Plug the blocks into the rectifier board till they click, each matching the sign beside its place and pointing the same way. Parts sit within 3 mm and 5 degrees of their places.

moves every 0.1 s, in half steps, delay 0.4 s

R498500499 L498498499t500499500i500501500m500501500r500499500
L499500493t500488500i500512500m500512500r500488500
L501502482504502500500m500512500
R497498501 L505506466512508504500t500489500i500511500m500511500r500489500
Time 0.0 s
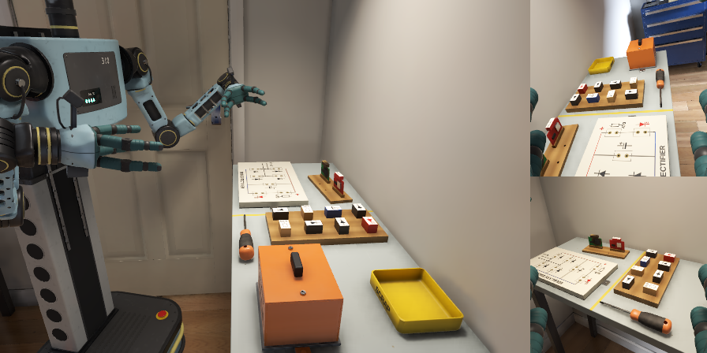C522 R442545397581517556557502418112t519434631i519566631m481566631r481434631e355583408 L482545522531518407407525474112t519566631i519434631m481434631r481566631e406579553

L510508448523514508500t500489500i500511500m500511500r500489500
L515512435535520512500t500489500i500511500m500511500r500489500
L516512424543524514500t500489500i500511500m500511500r500489500
L517514418547528514500t500495500i500508500m500508500r500492500e581444539
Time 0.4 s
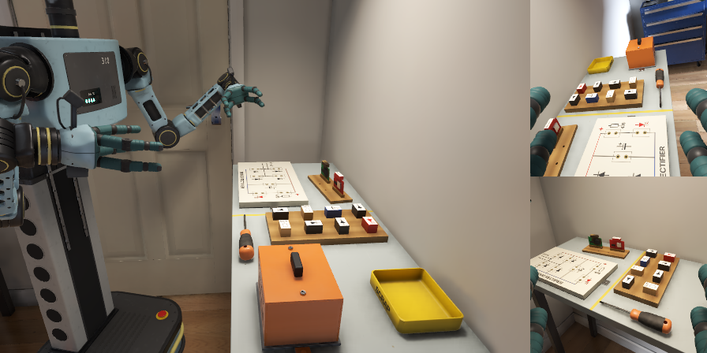C522 R442545397581517556557502418112t519434631i519566631m481566631r481434631e355583408 L483546518528522407406525477090t519553631i519446631m481446631r481554631e407579553

L516514415547528514500t500479497i500533495m500533495r500467495e589436530
L516516420547528514500t500493499i500511499m500511499r500489499e589432516
L513514425543524512500t500503500i500496500m500496500r500504500e586432501
L511512438534518509500t500510501e569444494
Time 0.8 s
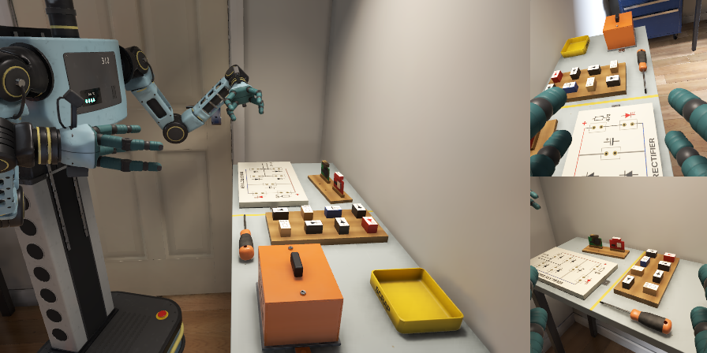C522 R442545397581517556557502418112t519434631i519566631m481566631r481434631e355583408 L486548506514543411402521495068t519542631i519457631m481457631r481543631e418572558

L508510452522512505500
L504506471
L501502485
L498498495500500500500
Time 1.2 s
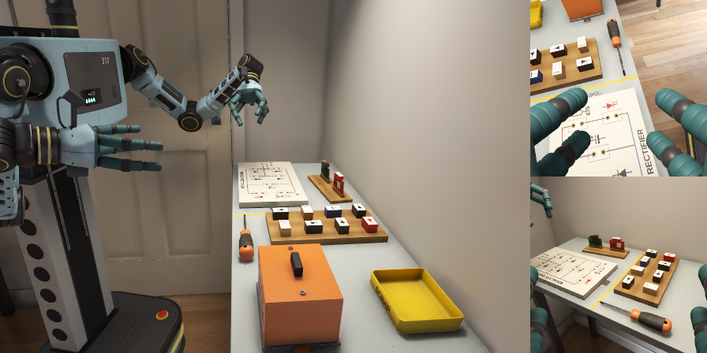C522 R442545397581517556557502418112t519434631i519566631m481566631r481434631e355583408 L488552493497565424402513515058t519538631i519464631m481464631r481536631e433561559

L498498499
hold
hold
B501498500
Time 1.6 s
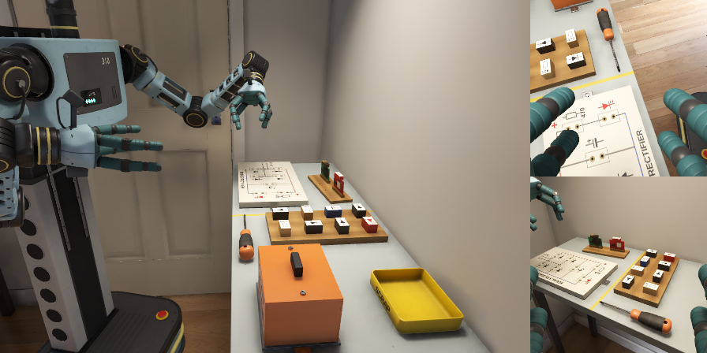C522 R442545397581517556557502418112t519434631i519566631m481566631r481434631e355583408 L489553489494569427402511518063t519540631i519460631m481460631r481540631e436559558

B505492500
B511484500
B516476500
B520469499
B525462499
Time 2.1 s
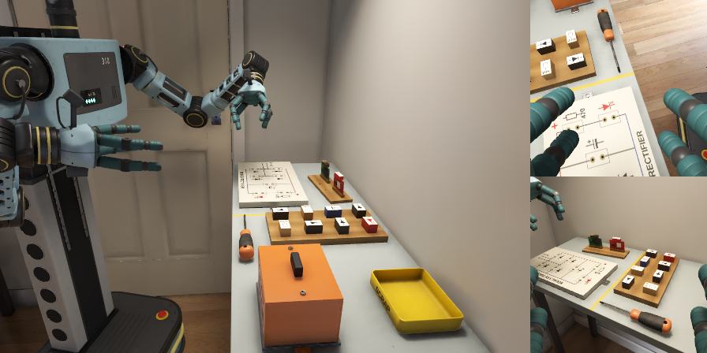C522 R442544396581517556557502418112t519434631i519566631m481566631r481434631e356583407 L489552489494568427402511518064t519540631i519460631m481460631r481540631e436559556

B529456499
B532451500
B534447500
B536444499
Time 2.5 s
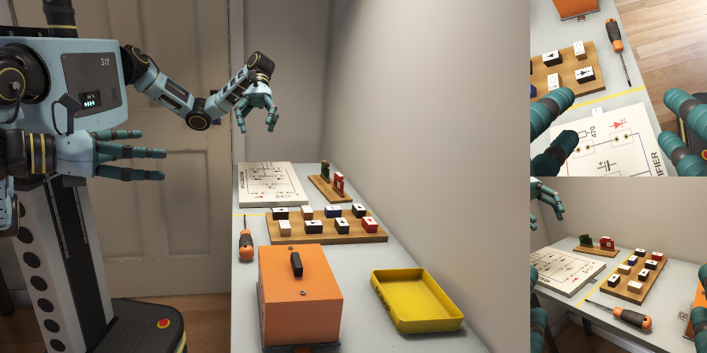C522 R448544381581517556556502418112t519434631i519566631m481566631r481434631e361583393 L495553474494568427402511518064t519540631i519460631m481460631r481540631e443559542

B537442499
B538442499
B538442499
B537443499
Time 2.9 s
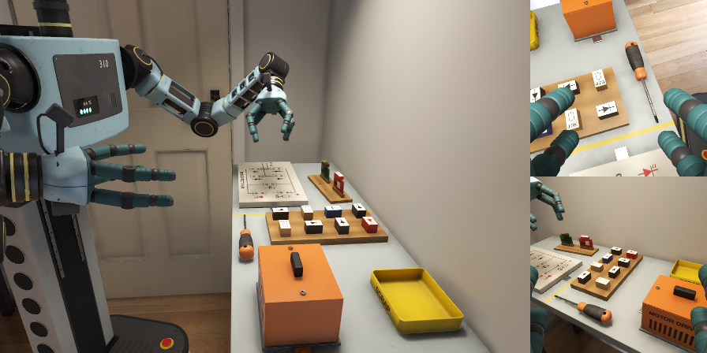C522 R458545356581517556556502417112t519434631i519566631m481566631r481434631e371583368 L505553449494568427402511518064t519540631i519460631m481460631r481540631e453559517

B535446500
B532450500
B529455499
B526460499
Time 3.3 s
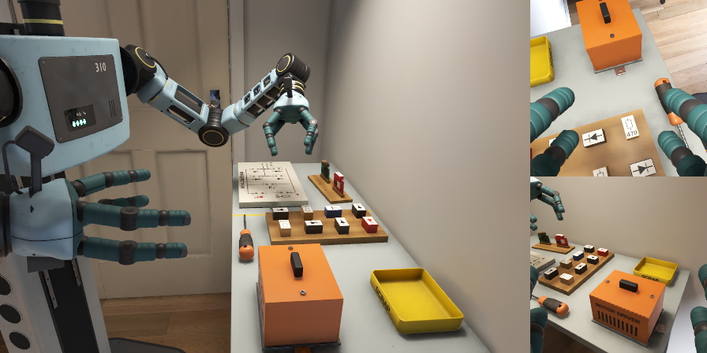C522 R469545328581517556556502417112t519434631i519566631m481566631r481434631e382583340 L516553420494569427402511518064t519540631i519460631m481460631r481540631e464559489

B522467499
B517474500
B512481500
B507489500
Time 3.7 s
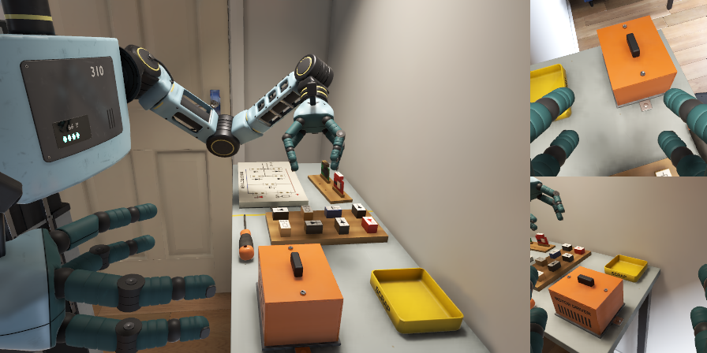C522 R477545305581517556556502417112t519434631i519566631m481566631r481434631e391583318 L525553398494569428402511518064t519540631i519460631m481460631r481540631e473559467

hold
hold
B500500500
L500502500503500499500
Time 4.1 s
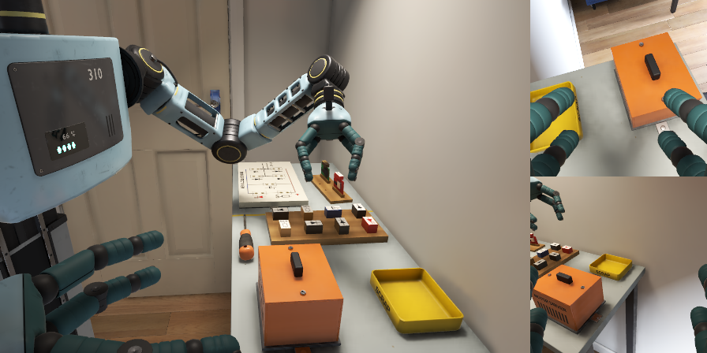C522 R481545296581517556556502417112t519434631i519566631m481566631r481434631e394583309 L529553388494569428402511519064t519540631i519460631m481460631r481540631e476559457

L504508493511500501500e512486502
L509520491523500503500e523468508
L516534500538498505500e534448514
L526548519553494503500e540430519
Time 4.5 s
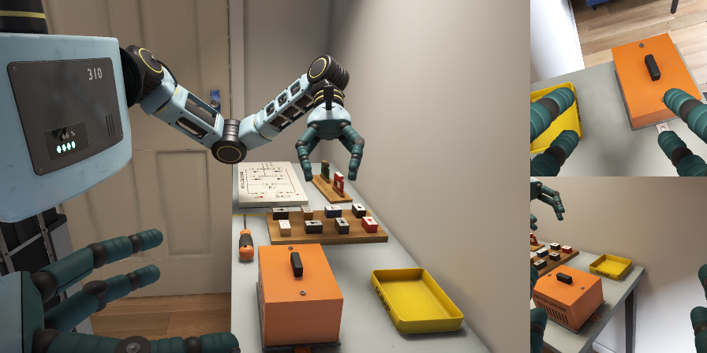C522 R481544297581517555556502417112t519434631i519566631m481566631r481434631e395583308 L529553389494569428402511519064t519540631i519460631m481460631r481540631e477559457

L537558545564488503500e539418525
L550560577571478504500e535410528
L557554606572470502500e527408530
L555544625566466499500e517414532
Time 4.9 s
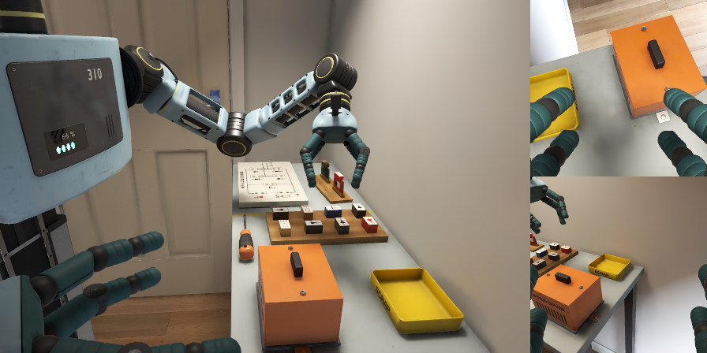C522 R481545296581517555556502417112t519434631i519566631m481566631r481434631e395583308 L532558388493582443402505519064t519540631i519460631m481460631r481540631e482551459

L547530628556468496500e510428528
L534518609543472496500e504446522
L520508572527482496500e501466514
L508502536514490499500
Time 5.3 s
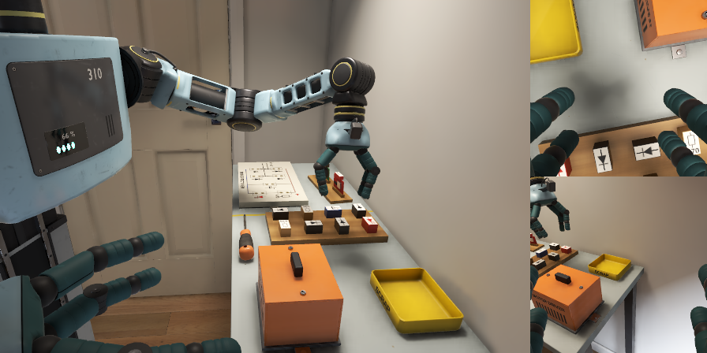C522 R481545296581517555556502417112t519434631i519566631m481566631r481434631e395583308 L541569405497598480400498505064t519540631i519460631m481460631r481540631e487536464

hold
hold
hold
hold
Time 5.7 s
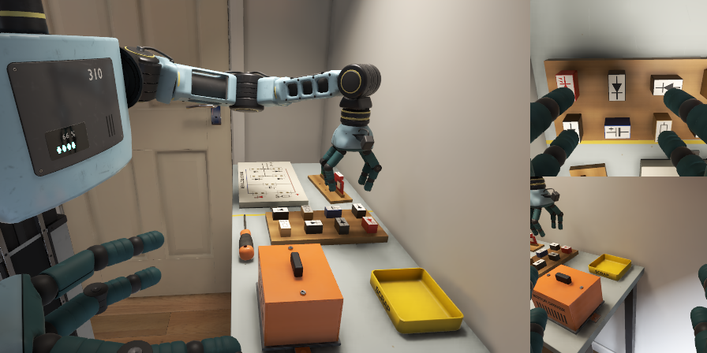C522 R481545296581517555556502417112t519434631i519566631m481566631r481434631e395583308 L546571420500600499400500491064t519540631i519460631m481460631r481540631e487529467

hold
L496498498
hold
L496498500
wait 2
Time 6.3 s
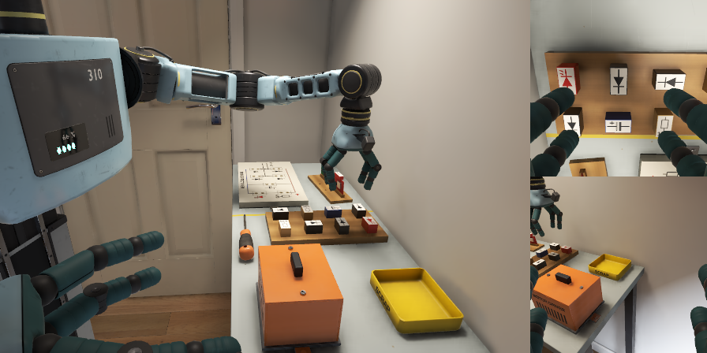C522 R481545296581517555556502417112t519434631i519566631m481566631r481434631e395583308 L546571420500600500400500491064t519540631i519460631m481460631r481540631e487529467

hold
L497508501t500495500i500505500m500505500r500495500
L497518501
L498534504t500495500
L499548506t500495500i500505500m500505500r500495500
L499562506t500495500i500505500m500505500r500495500
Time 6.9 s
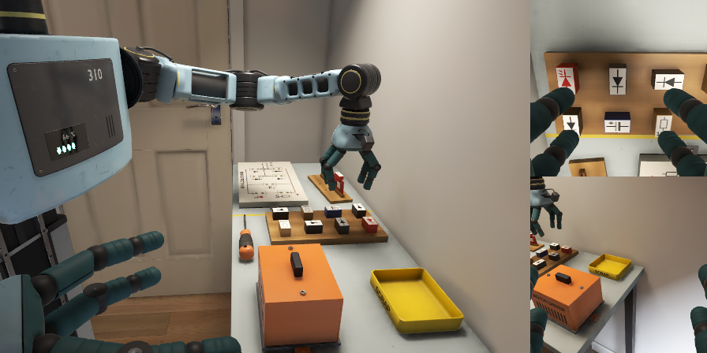C522 R481545296581517555556502417112t519434631i519566631m481566631r481434631e395583308 L546571420500600500400500491062t519539631i519461631m481461631r481539631e487529467

L497572505t500495500i500505500m500505500r500495500
L498574504t500495500i500505500m500505500r500495500
L497574501t500495500i500506500m500506500r500494500
L497566501t500495500i500506500m500506500r500494500
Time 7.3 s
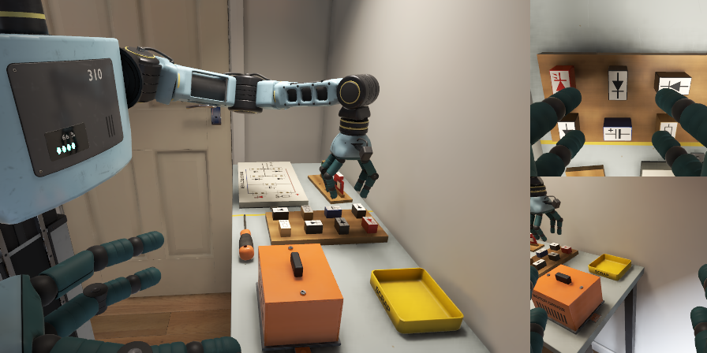C522 R481545296581517555556502417112t519434631i519566631m481566631r481434631e395583308 L546579421500600500400500491049t519532631i519467631m481467631r481533631e486532468

L497556501t500495500i500506500m500506500r500494500
L497542501t500495500i500506500m500506500r500494500
L497528501t500495500i500506500m500506500r500494500
L498514499t500495500i500506500m500506500r500494500
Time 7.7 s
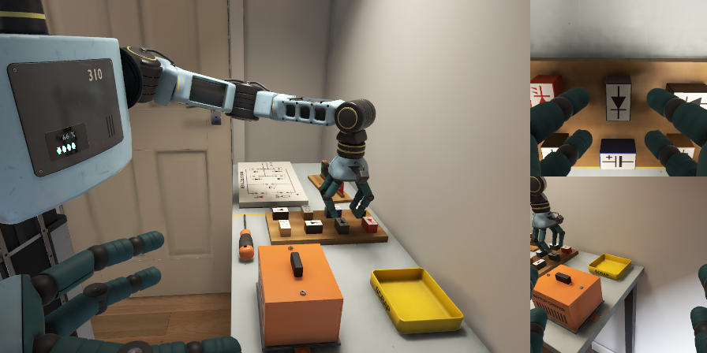C522 R481545296581517555556502417112t519434631i519566631m481566631r481434631e395583308 L546592422499600500400500491037t519526631i519473632m481473632r481527632e485536467

Lt500495500i500506500m500506500r500494500
Lt500495500i500506500m500506500r500494500
L497500501t500495498i500508497m500508497r500492497
Lt500486494i500522490m500522490r500478490
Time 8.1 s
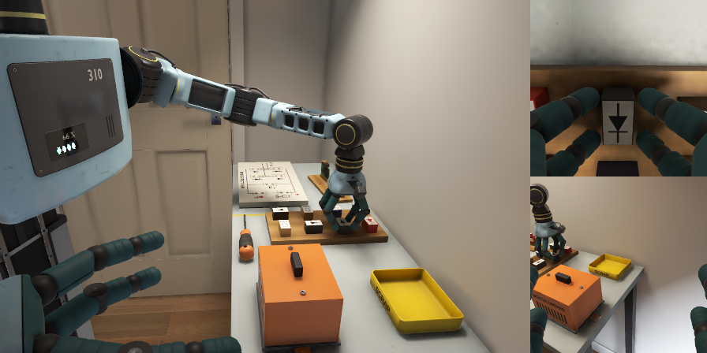C522 R481545296581517555556502417112t519434631i519566631m481566631r481434631e395583308 L546598422500600500400500491024t519520631i519480632m481480632r481520632e484538467

L497498501t500478489i500534480m500534480r500466480
L497488501t500476488i500536478m500536478r500464478
L498474499
L498452499
L497430505500502500500t500478489
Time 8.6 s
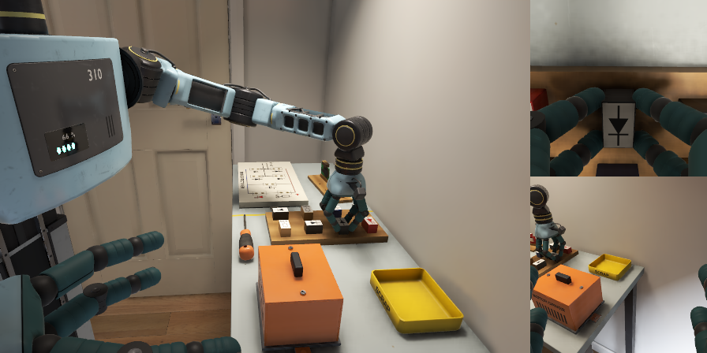C522 R481545296581517555556502417112t519434631i519566631m481566631r481434631e395583308 L546599422500600500400500491018t519517630i519483631m481483631r481517631e484538467

L490410531500510500500e494462528
L478404563500522500500
L464418601500540500500
L453442629500556500500
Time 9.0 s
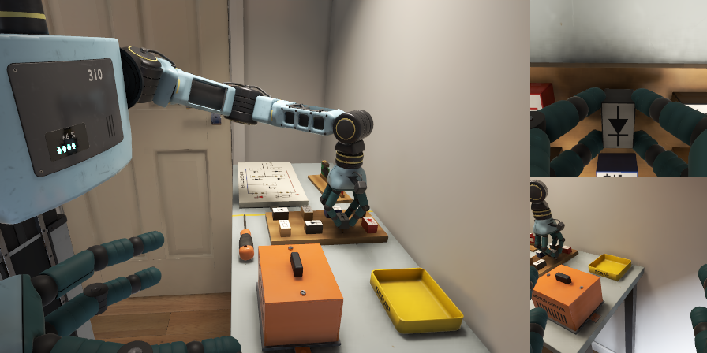C522 R481545296581517555556502417112t519434631i519566631m481566631r481434631e395583308 L546592422500600500400500491017t519516630i519483631m481483631r481517631e485536468

L447466644499566502500
L445482652501570503500
L445492652501570503500
L445496652502570501500
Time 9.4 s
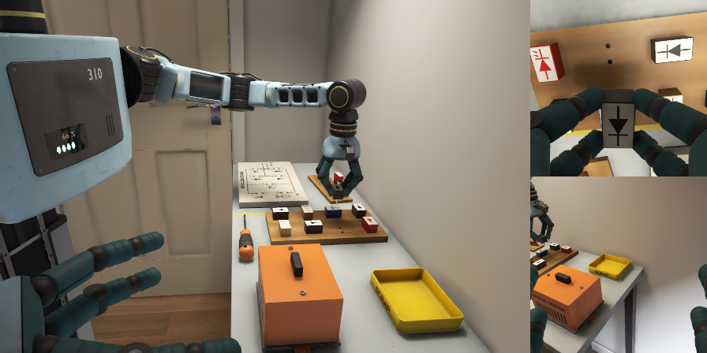C522 R481545296581517556556502417112t519434631i519566631m481566631r481434631e395583308 L542577436501600500401501511017t519516630i519483631m481483631r481517631e478529479

L445498652502570501500
L445498652502570501500
L445498652502570501500
L445500652500570500500
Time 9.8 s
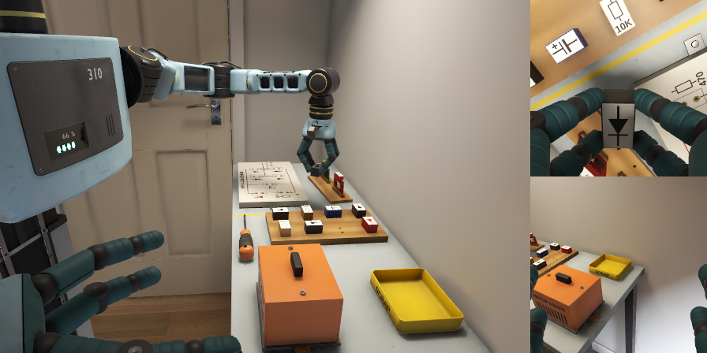C522 R481545296581517556556502417112t519434631i519566631m481566631r481434631e395583308 L533575463500600499414500551017t519516630i519483631m481483631r481516631e462523493

L443502651500570500500
L444506650502568501500
L445516648503568499500
L449530641503564499500
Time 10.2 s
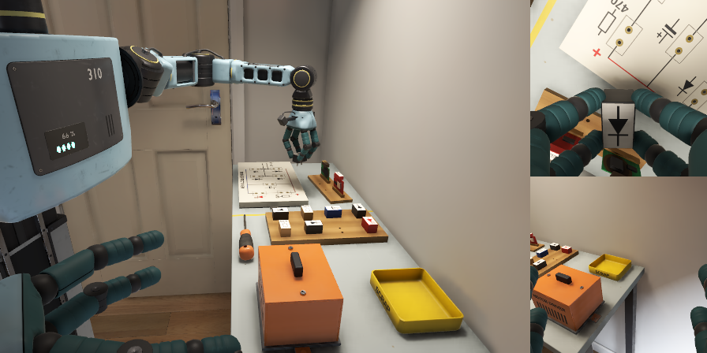C522 R481544296581517556556502417112t519434631i519566631m481566631r481434631e395583308 L524576490500600499442501582017t519516630i519483631m481483631r481516631e448515499

L459554614503548499500
L470572581503530499500
L482572542
L491556518
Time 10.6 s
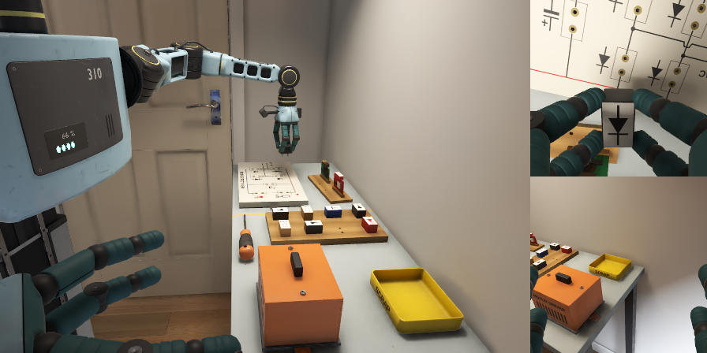C522 R481544296581517556556502417112t519434631i519566631m481566631r481434631e395583308 L515579516500600499479501598017t519516630i519483631m481483631r481516631e441511500

L497532501502502501500
hold
hold
hold
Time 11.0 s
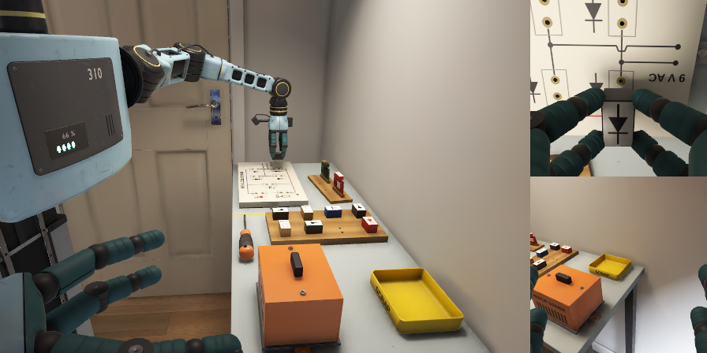C522 R481544297581517555556502417112t519434631i519566631m481566631r481434631e395583308 L511590527500600499492501600017t519516630i519483631m481483631r481516631e443513500

hold
hold
hold
hold
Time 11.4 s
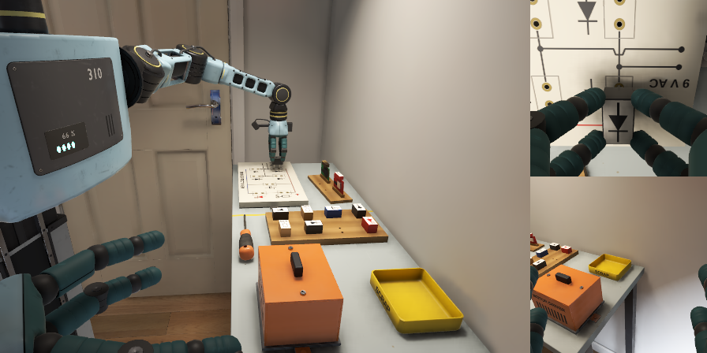C522 R481545296581517555556502417112t519434631i519566631m481566631r481434631e395583308 L511592527500600500493500600017t519516630i519483631m481483631r481516631e444513500

L499496497
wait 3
L496500500
L493502501498500499500
L493502501
L496504500
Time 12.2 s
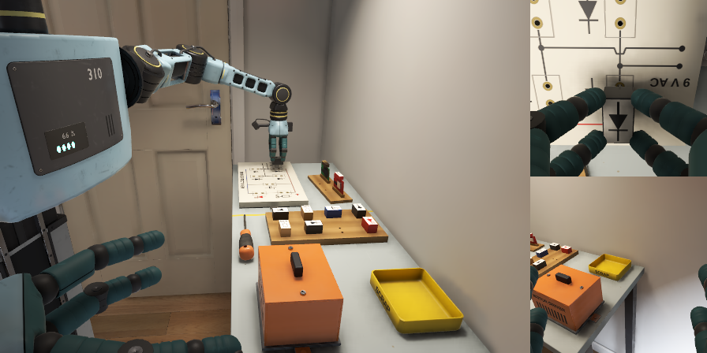C522 R481545296581517555556502417112t519434631i519566631m481566631r481434631e395583308 L512592526500600500493500600017t519516630i519483631m481483631r481516631e444513500

L498506499
L498512499
L498516499
L498518499
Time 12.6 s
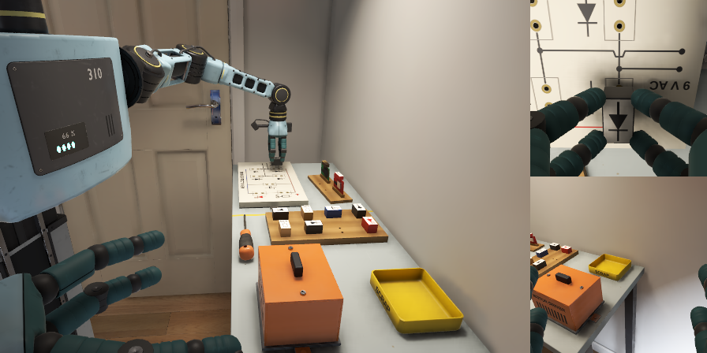C522 R481544296581517555556502417112t519434631i519566631m481566631r481434631e395583308 L511593527500600499493501600017t519516630i519483631m481483631r481516631e443513500

hold
L496506498
hold
hold
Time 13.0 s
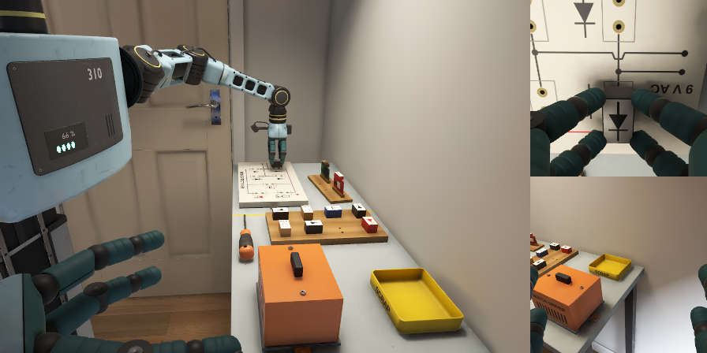C522 R481545296581517555556502417112t519434631i519566631m481566631r481434631e395583308 L511595527500600499493501600017t519516630i519483631m481483631r481516631e444514500

hold
L498510499
L499522497
L499530497
L498538499
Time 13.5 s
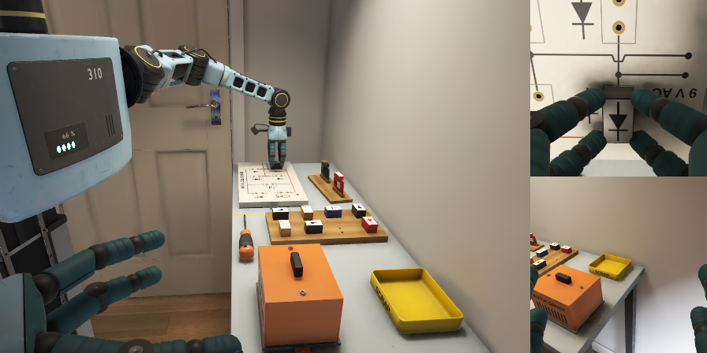C522 R481545296581517555556502417112t519434631i519566631m481566631r481434631e395583308 L511596527500600499493501600017t519516630i519483631m481483631r481516631e444514500

L500538500
hold
L500522500
L500508500
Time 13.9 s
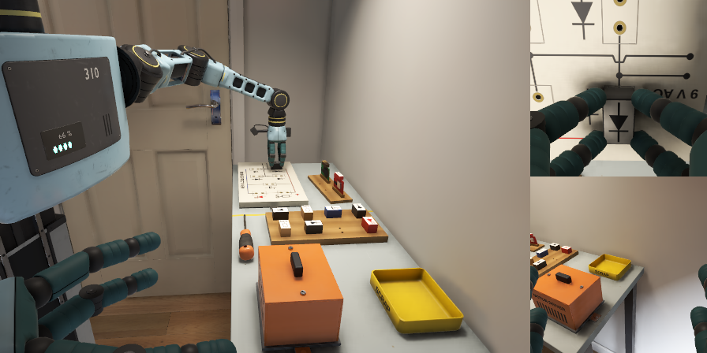C522 R480545295581517556556502417112t519434631i519566631m481566631r481434631e395583308 L511597527501600500492500600017t519517630i519484630m481484631r481517631e445515500

L500500500
L498494499
L498492499
hold
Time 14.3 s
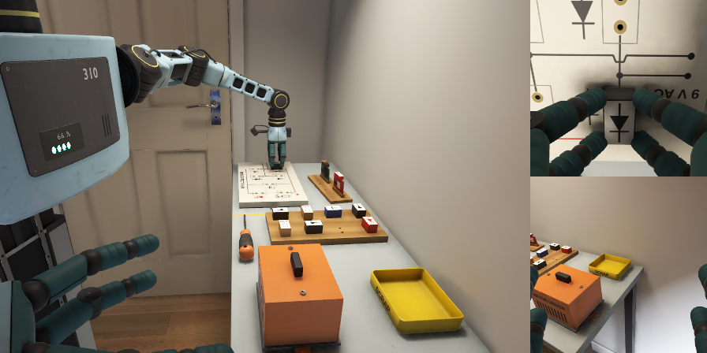C522 R481545296581517556556502417112t519434631i519566631m481566631r481434631e395583308 L511597527500600500492500600017t519517629i519484630m481484630r481517631e445515500

hold
hold
L498490499t500488496i500519492m500519492r500480492
L498486499t500501500i500500499m500500499r500500499
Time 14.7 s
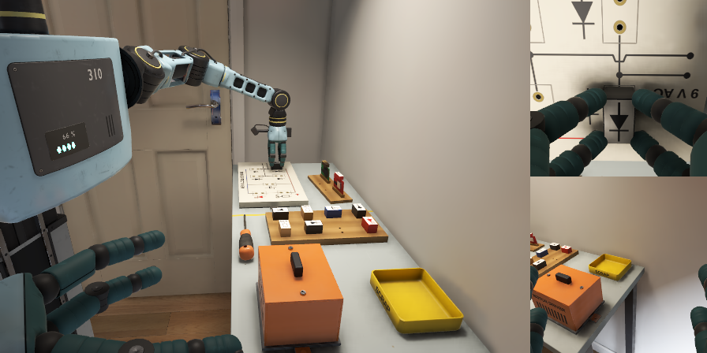C522 R481544297581517555556502417112t519434631i519566631m481566631r481434631e395583308 L511597527500600499493501600017t519517629i519484630m481484631r481517631e444515500

L498474499t500502500i500498500m500498500r500502500
L497460496t500504500i500497500m500497500r500504500
L496436486t500511500i500489500m500489500r500511500
L497418471t500511501i500487500m500487500r500513500e472482505
L498416433t500509501r500510500e463482505
L498428394e460480503
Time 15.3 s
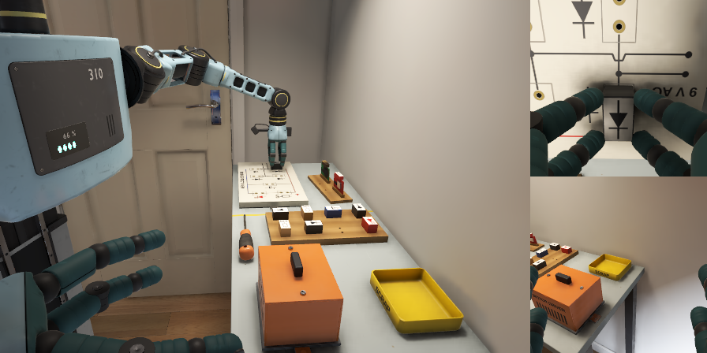C522 R481544296581517555556502417112t519434631i519566631m481566631r481434631e395583308 L511594527500600499492501600021t519519630i519482631m481482631r481518631e443513500

L497450362
L498466347
L497484342t500501500
L498492340
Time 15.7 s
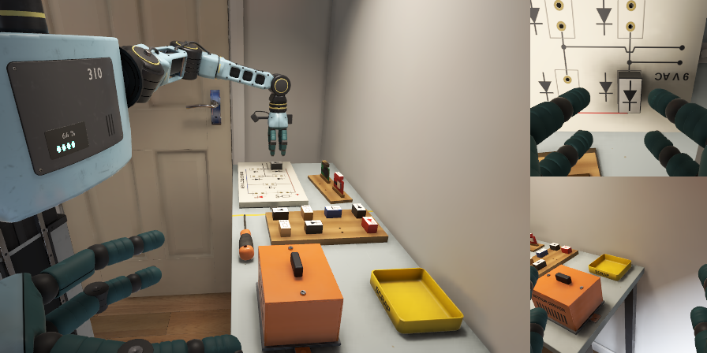C522 R481544297581517555556502417112t519434631i519566631m481566631r481434631e395583308 L511581520500600500492500600045t519530631i519470631m481470631r481530631e437510501

L498498340497498501500
L496500339
L496502339
L496508339
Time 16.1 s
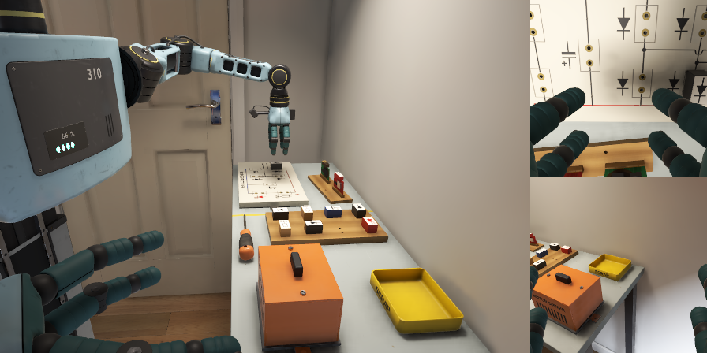C522 R481544296581517555556502417112t519434631i519566631m481566631r481434631e395583308 L511576494500600500492500600047t519532631i519468631m481468631r481532631e436508501

L497516342
L497528346500500500500
L498546369
L497560396
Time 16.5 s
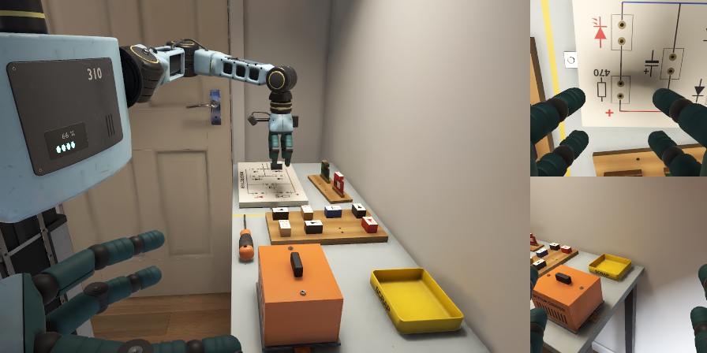C522 R481544296581517555556502417112t519434631i519566631m481566631r481434631e395583308 L510576467500600500491500600048t519532631i519468631m481468631r481532631e444512500

L497558437
L496548470
L496528491
hold
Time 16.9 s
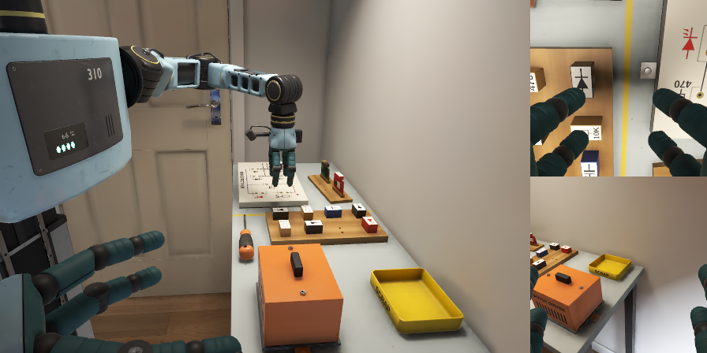C522 R481545296581517555556502417112t519434631i519566631m481566631r481434631e395583308 L510582442500600501491499600048t519532631i519468631m481468631r481532631e458523495

hold
hold
L498506499t500495500i500505500m500505500r500495500
L498516499
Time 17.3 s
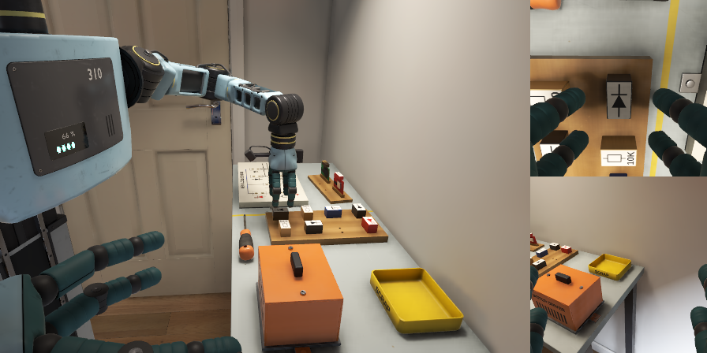C522 R481545296581517555556502417112t519434631i519566631m481566631r481434631e395583308 L510589436500600501491499600048t519532631i519468631m481468631r481532631e460526493

L496532498t500495500
L496542498t500495500i500504500m500505500r500495500
L496542498t500495500i500504500m500505500r500495500
L498532499t500495500i500504500m500505500r500495500
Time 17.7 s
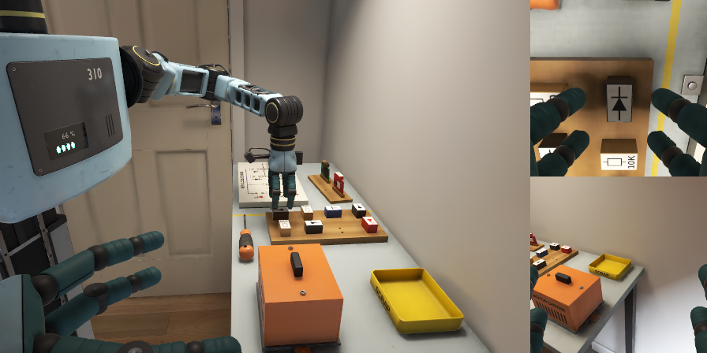C522 R481545296581517555556502417112t519434631i519566631m481566631r481434631e395583308 L510591436500600500491500600041t519529631i519471631m481471631r481529631e460526493

Lt500495500i500504500m500505500r500495500
L498506499t500496500i500504500m500504500r500495500
Lt500496500i500504500m500504500r500495500
Lt500495500i500504500m500504500r500495500
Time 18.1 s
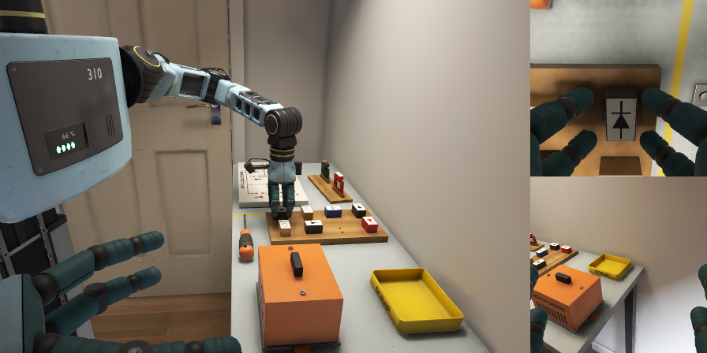C522 R481545296581517555556502417112t519434631i519566631m481566631r481434631e395583308 L510598436500600500491500600031t519523631i519476631m481477631r481523631e460528493

Lt500501500i500504500m500504500r500501500
L498498499i500504500m500499500
L498488499t500494498i500507498m500507498r500491497
L498476499t500483494i500519492m500521491r500475490
